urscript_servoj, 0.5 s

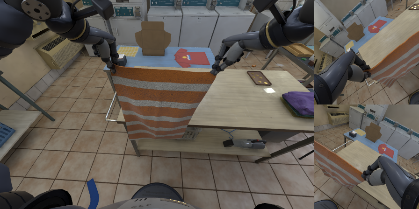R joints 103 62 -71 122 91 -77 60, 462 -164 1305, -5 30 -95, 98 17 0, 0, tips 13 43 124, 22 43 123, 6 50 127, -10 43 56, -22 42 51. L joints 99 52 -64 122 82 -94 62, 463 163 1305, -1 -9 -100, -99 13 -1, 0, tips 13 -37 125, 22 -48 125, 6 -49 126, -10 -43 56, -22 -42 51. Torso joints 817. Base. Head 3 50. Camera 127 4 1524, 64 3 -77, 5 -100 0
servoj([1.8026, 1.0760, -1.2412, 2.1225, 1.5930, -1.3501, 1.0416]) # right
rq_move(255) # right
set_thumb([0.013, 0.043, 0.124]) # right
set_index([0.022, 0.043, 0.123]) # right
set_middle([0.006, 0.050, 0.127]) # right
set_ring([-0.010, 0.043, 0.056]) # right
set_little([-0.022, 0.042, 0.051]) # right
servoj([1.7362, 0.9154, -1.1116, 2.1365, 1.4291, -1.6418, 1.0886]) # left
rq_move(255) # left
set_thumb([0.013, -0.037, 0.125]) # left
set_index([0.022, -0.048, 0.125]) # left
set_middle([0.006, -0.049, 0.126]) # left
set_ring([-0.010, -0.043, 0.056]) # left
set_little([-0.022, -0.042, 0.051]) # left
set_torso([0.817])
set_base([0.000, 0.000, 0.0000])
set_head([0.0540, 0.8739])

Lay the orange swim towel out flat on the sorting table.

servoj([1.8147, 1.0713, -1.2393, 2.1115, 1.6044, -1.3590, 1.0366]) # right
set_thumb([0.019, 0.069, 0.111]) # right
set_index([0.019, 0.034, 0.119]) # right
set_middle([0.005, 0.034, 0.117]) # right
set_ring([-0.011, 0.043, 0.056]) # right
servoj([1.7471, 0.9086, -1.1043, 2.1264, 1.4402, -1.6534, 1.0860]) # left
set_thumb([0.019, -0.069, 0.110]) # left
set_index([0.019, -0.034, 0.118]) # left
set_middle([0.005, -0.034, 0.116]) # left
set_ring([-0.010, -0.044, 0.055]) # left
set_little([-0.021, -0.041, 0.051]) # left
set_torso([0.760])
set_base([0.000, 0.000, -0.0002])
